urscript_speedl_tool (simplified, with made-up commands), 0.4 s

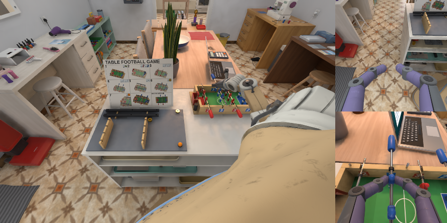R 331 539 714, -2 65 76, 100 1 2, 5, tips 0 -11 145, 0 11 146. L -542 439 -27, -7 64 76, 100 0 9, 17, tips 0 17 146, 0 -17 146. Base. Head -40 48. Camera 647, 0 74 67, 100 0 0

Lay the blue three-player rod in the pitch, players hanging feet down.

right: speedl(in_tool([-0.041, 0.001, 0.034, 0.00, 0.00, 0.00]), a=5)
right: rq_move(255)
right: set_thumb([0.000, -0.004, 0.002])
right: set_index([0.000, 0.000, -0.003])
left: speedl(in_tool([0.000, 0.000, 0.000, 0.00, 0.00, 0.00]), a=5)
left: rq_move(220)
left: set_thumb([0.000, 0.000, 0.000])
left: set_index([0.000, 0.000, 0.000])
set_base([0.000, 0.000, 0.000])
set_head([0.00, 0.00])
